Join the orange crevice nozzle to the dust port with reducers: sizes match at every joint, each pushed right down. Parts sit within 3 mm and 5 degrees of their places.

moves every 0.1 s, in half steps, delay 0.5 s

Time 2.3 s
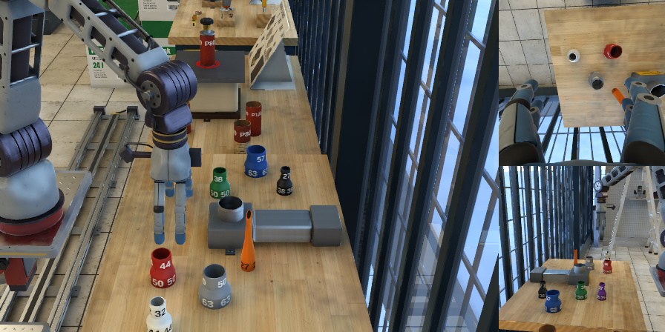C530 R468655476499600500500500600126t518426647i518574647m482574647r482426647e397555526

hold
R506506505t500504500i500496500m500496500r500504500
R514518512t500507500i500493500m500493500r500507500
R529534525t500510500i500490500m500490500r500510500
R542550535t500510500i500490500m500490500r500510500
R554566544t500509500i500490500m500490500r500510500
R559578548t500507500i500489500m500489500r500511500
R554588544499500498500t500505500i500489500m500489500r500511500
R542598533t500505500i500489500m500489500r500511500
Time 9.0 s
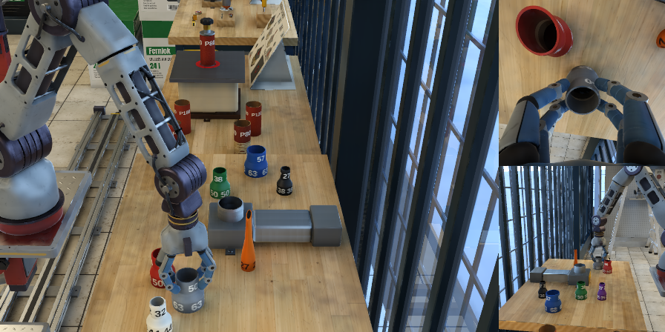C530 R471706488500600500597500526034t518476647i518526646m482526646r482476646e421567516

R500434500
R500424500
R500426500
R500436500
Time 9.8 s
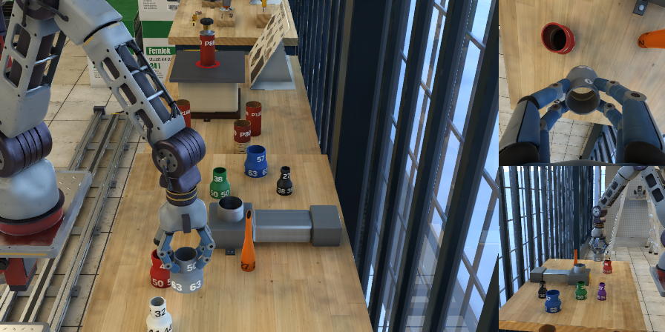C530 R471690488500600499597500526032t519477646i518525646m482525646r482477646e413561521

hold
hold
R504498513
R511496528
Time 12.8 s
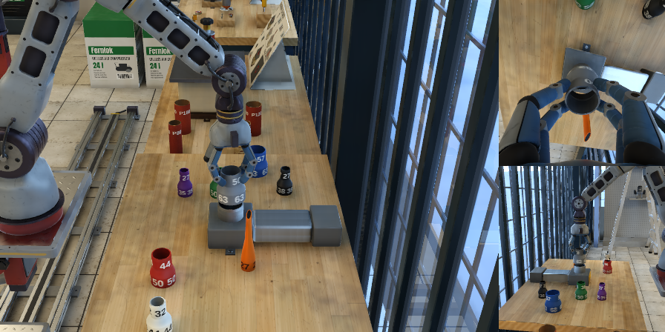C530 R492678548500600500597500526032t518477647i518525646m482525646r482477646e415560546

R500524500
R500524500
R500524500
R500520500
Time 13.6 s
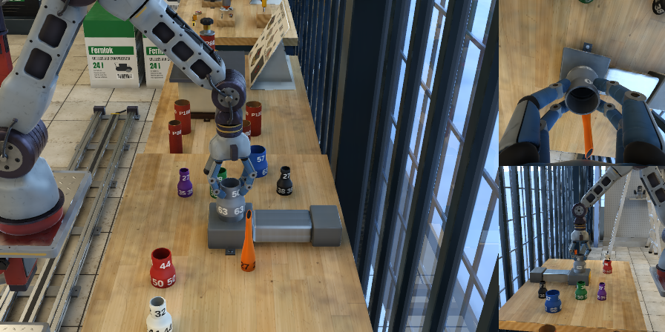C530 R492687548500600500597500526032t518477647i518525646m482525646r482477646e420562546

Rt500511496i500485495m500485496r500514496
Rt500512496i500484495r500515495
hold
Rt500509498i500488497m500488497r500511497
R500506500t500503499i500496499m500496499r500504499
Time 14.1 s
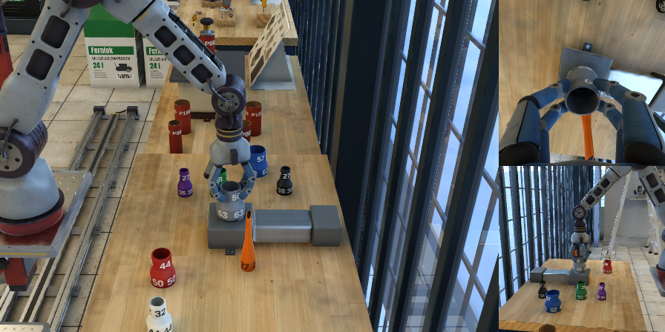C530 R492689548500600500597500526031t519477646i518524646m482524646r482477646e422563547

R500504500t500499500i500501500m500501500r500499500
R500502500
R500498500t500499500i500501500m500501500r500499500
R500486500t500499500
R501468502t500497500i500503500m500503500r500497500
R498446507t500492500i500507500m500507500r500493500
R496436520t500490500i500510500m500509500r500490500
R489448552500504500500t500493500i500506501m500506501r500493501
R485472584500510500500
R482500602500512500500
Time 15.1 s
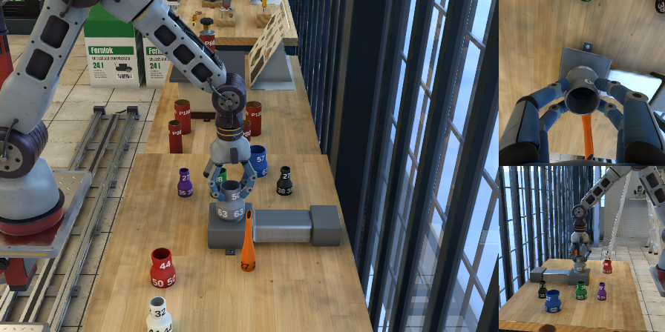C530 R492688548500600500597500526036t519474647i518527646m482526646r482475646e421563547

R480520605501512502500i500499500
R480534603501512502500
R482538602502512499500
R482540596502512499500
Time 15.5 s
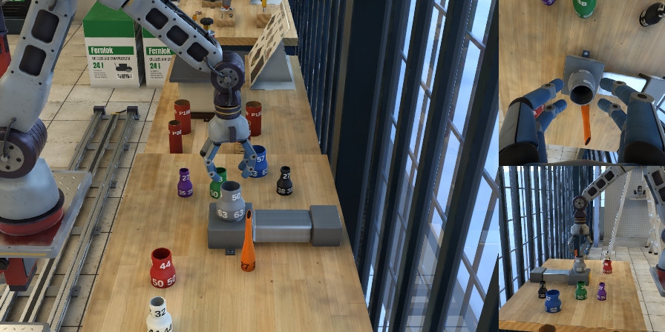C530 R490677555500600500597500524054t519465647i518535647m482534646r482466646e414559548

R484544589502512499500
R487546571503512501500
R491546551502512499500
R494538529500514500500
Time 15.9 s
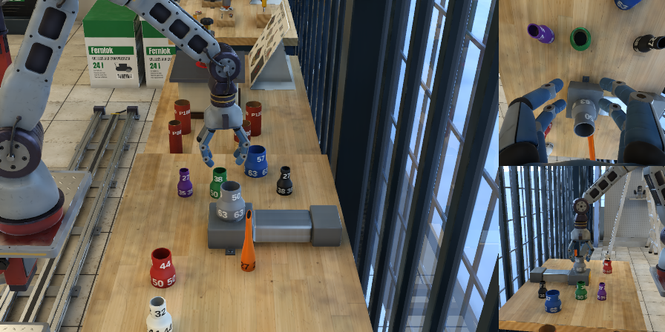C530 R487681577500600499599500515053t519465647i518535647m482535647r482466647e414560556

R497528516500512500500
R499516504
hold
hold
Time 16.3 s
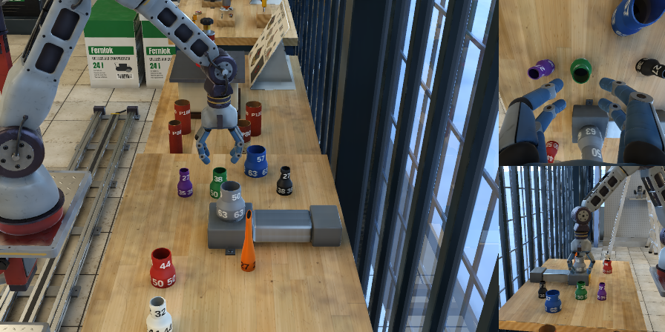C530 R484690593500600500600500507053t519465647i518535647m482535647r482466647e418563565

hold
R499508498t499503500i500496500m500496500r500504500
R499516496t499505500i500495500m500495500r500505500
R501528496i500495500m500494500r500505500
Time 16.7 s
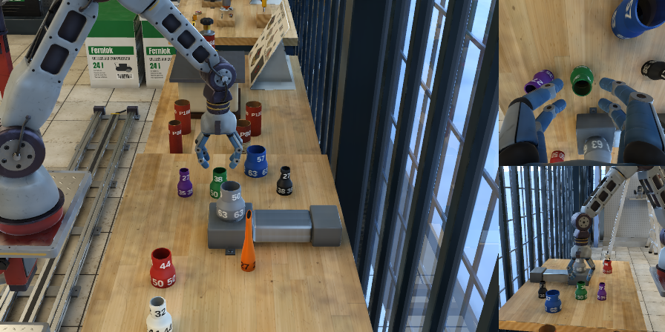C530 R483695596500600500600500500053t519465647i518535647m482535647r482466647e421566569

R501536496t500505500i500494500m500494500r500505500
R499540498t500505500r500505500
R500534500t500503500i500495499m500495499r500505499
R500526500t500507498i500490497m500489497r500511497
R500520500t500501500i500498500m500498500r500501500
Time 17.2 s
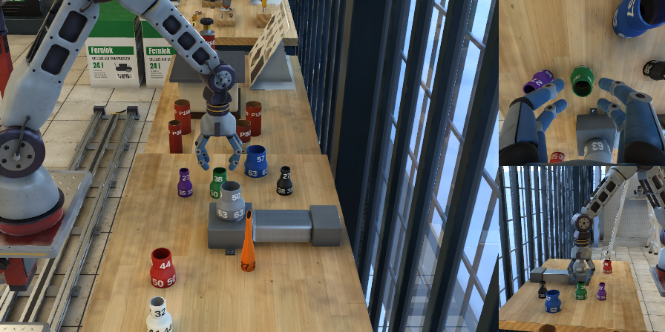C530 R483697596500600500600500500049t518467647i518532647m482532647r482468647e422566569

Ri500502501m500502501r500498501
Rm500505501
hold
Ri500501500
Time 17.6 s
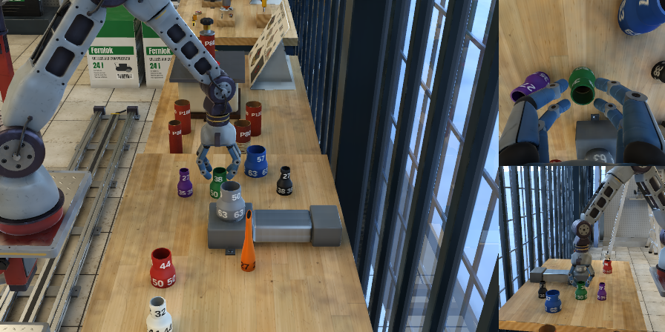C530 R483704595500600500600500500037t518473647i518527647m482526647r482474647e426569570

Rt500501500i500498500m500498500r500502500
Rt500505500i500494500m500495500r500505500
hold
Rt500505500i500494500m500495500r500505500
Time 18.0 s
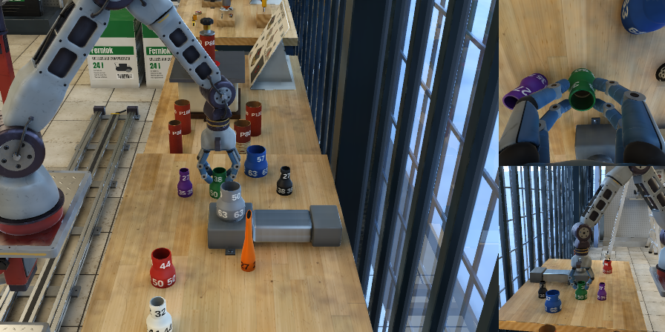C530 R483706595500600500600500500034t518474646i518525647m482524647r482475647e428570571

Rt500505500i500494500m500495500r500505500
Rt500505500i500494500m500495500r500505500
Rt500505500i500494500m500495500r500505500
Rt500501500i500497499m500499500r500502499
Rt500505498i500491496m500493497r500508497
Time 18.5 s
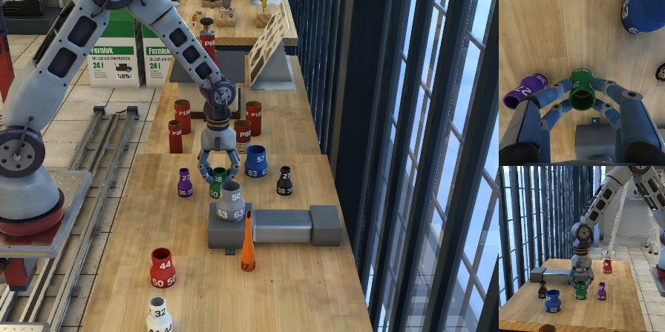C530 R483706595500600500600500500026t518479646i518521647m482521646r482478647e428570571

Rt500509496i500485493m500486494r500514494
R500498500t500512495i500483493m500483493r500517493
R500488500m500485494
R500474500i500485494
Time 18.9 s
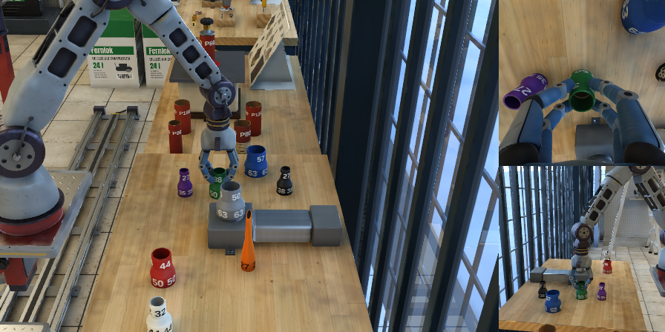C530 R483706595500600500600500500018t518482647i518517648m482518647r482482647e428570571

R500456500t500510496
R500440500
R500428500
R500422500
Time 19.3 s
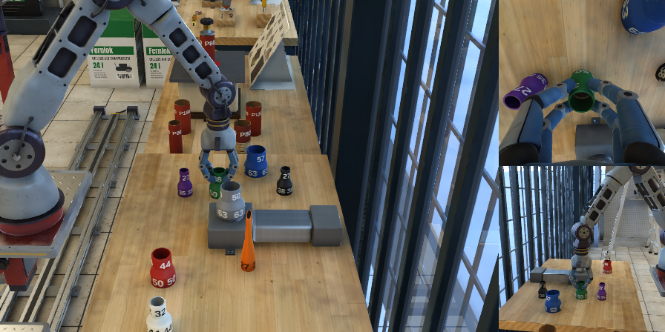C530 R483706595500600500600500500015t518484646i518515646m482516646r482484646e428570571

R500430500500502500500
R499442498
R500458500
R500472500
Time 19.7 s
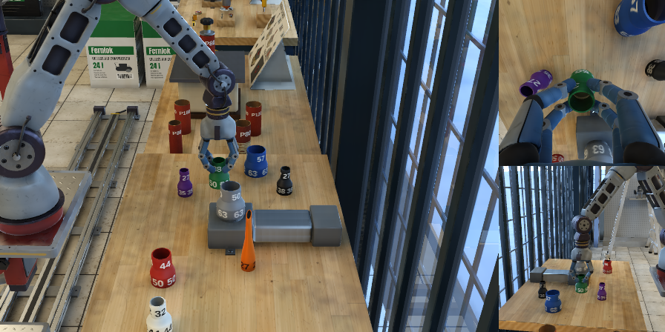C530 R483696595500600500600500500014t519484646i518515646m482516646r482484646e423567569

R500486500
hold
hold
hold
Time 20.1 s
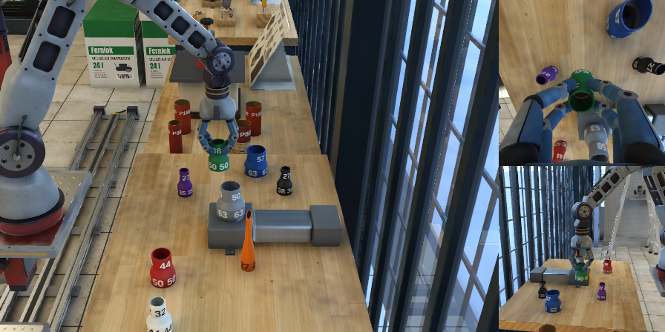C530 R483683595500600500600500499014t519484646i518515646m482516646r482484646e415562565

R502490493
R503478484
R508466464
R512464444
R515462422500498500500
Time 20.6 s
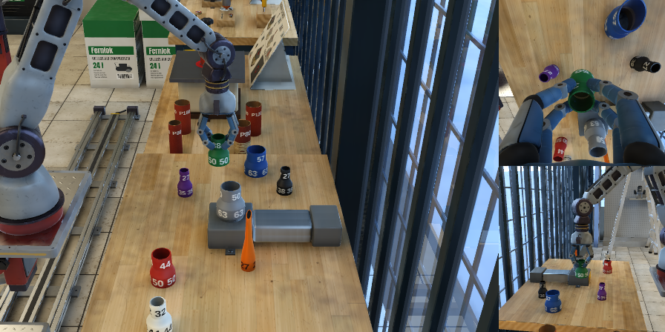C530 R483680595500600500600500499014t519484646i518515646m482516646r482484646e413560564

R519466408
R521468399
R521472399
R518474402
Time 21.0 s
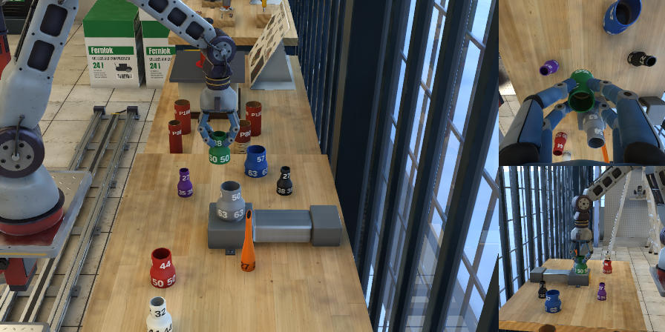C530 R484675590500600500600500499014t519484646i518515646m482516646r482484646e411559562

R517478407
R517486419
R515494434
R509502455t499510496i501486494m501486495r501516494
